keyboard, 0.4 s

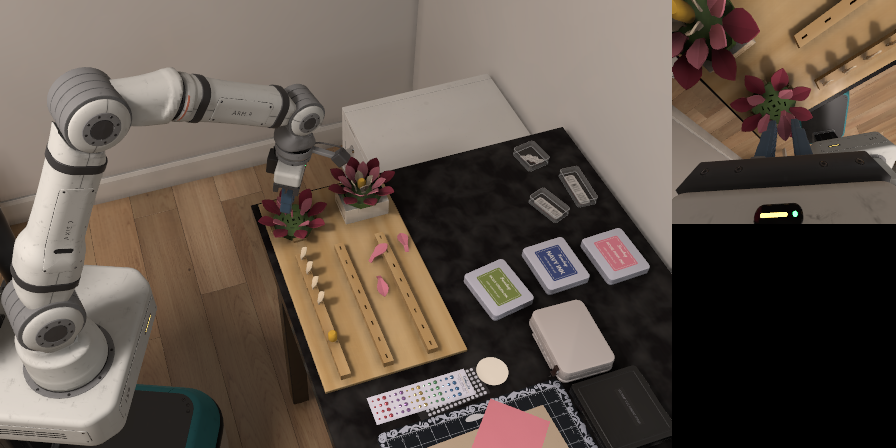R -112 1169 1046, -15 99 -5, -15 -7 -99, 20. Base. Camera 1258, -1 76 65, 100 2 0

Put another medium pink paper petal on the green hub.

> a16 f21 w11 i3 q4 j1 x3
